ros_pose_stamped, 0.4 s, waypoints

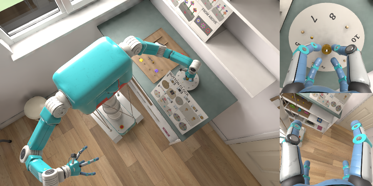R 356 -339 1234, 18 73 -66, 91 -38 -18, 126, tips 0 -73 123, 72 0 123, 0 72 123, -72 0 123. L 349 591 884, 0 1 -100, -97 24 0, 35, tips 0 24 123, 24 0 123, 0 -24 123, -24 0 123. Base. Camera 521 -137 2346, -22 22 -95, 68 73 1
right_pose: {position: {x: 0.3555, y: -0.3388, z: 1.2339}, orientation: {x: -0.780, y: -0.473, z: -0.291, w: 0.290}}
right_gripper: {position: 0.1261}
right_thumb: {thumb_x: 0.0000, thumb_y: -0.0726, thumb_z: 0.1232}
right_index: {index_x: 0.0724, index_y: 0.0000, index_z: 0.1233}
right_middle: {middle_x: 0.0000, middle_y: 0.0724, middle_z: 0.1233}
right_ring: {ring_x: -0.0724, ring_y: 0.0000, ring_z: 0.1233}
left_pose: {position: {x: 0.3487, y: 0.5905, z: 0.8836}, orientation: {x: -0.617, y: 0.787, z: 0.002, w: 0.003}}
left_gripper: {position: 0.0349}
left_thumb: {thumb_x: 0.0000, thumb_y: 0.0241, thumb_z: 0.1231}
left_index: {index_x: 0.0240, index_y: 0.0000, index_z: 0.1234}
left_middle: {middle_x: 0.0000, middle_y: -0.0242, middle_z: 0.1231}
left_ring: {ring_x: -0.0240, ring_y: 0.0000, ring_z: 0.1233}
base: {forward: 0.0000, left: 0.0000, turn_left: 0.000}

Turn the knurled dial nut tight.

right_pose: {position: {x: 0.3560, y: -0.3387, z: 1.2338}, orientation: {x: -0.780, y: -0.473, z: -0.291, w: 0.290}}
right_thumb: {thumb_x: 0.0000, thumb_y: -0.0725, thumb_z: 0.1232}
right_middle: {middle_x: 0.0000, middle_y: 0.0723, middle_z: 0.1233}
right_ring: {ring_x: -0.0723, ring_y: 0.0000, ring_z: 0.1233}
left_pose: {position: {x: 0.3488, y: 0.5921, z: 0.8667}, orientation: {x: -0.617, y: 0.787, z: 0.002, w: 0.004}}
left_gripper: {position: 0.0355}
left_thumb: {thumb_x: 0.0000, thumb_y: 0.0241, thumb_z: 0.1232}
left_index: {index_x: 0.0244, index_y: 0.0000, index_z: 0.1235}
left_middle: {middle_x: 0.0000, middle_y: -0.0243, middle_z: 0.1236}
left_ring: {ring_x: -0.0246, ring_y: 0.0000, ring_z: 0.1234}
base: {forward: -0.0005, left: 0.0000, turn_left: 0.000}
